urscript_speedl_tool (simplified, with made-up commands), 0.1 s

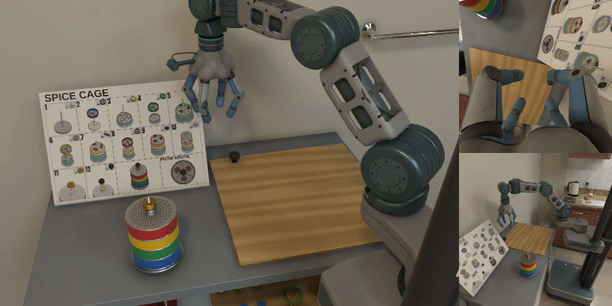R -46 498 933, 0 100 -1, 34 1 94, 67, tips 0 -43 157, 43 0 157, 0 43 157, -43 0 157. Base. Camera 744, -1 56 83, 100 1 0

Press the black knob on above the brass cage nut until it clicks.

speedl(in_tool([-0.032, 0.216, 0.066, 0.03, -0.02, -0.39]), a=5)
rq_move(149)
set_thumb([0.000, 0.000, 0.000])
set_index([0.000, 0.000, 0.000])
set_middle([0.000, 0.000, 0.000])
set_ring([0.000, 0.000, 0.000])
set_base([0.000, 0.000, 0.00])
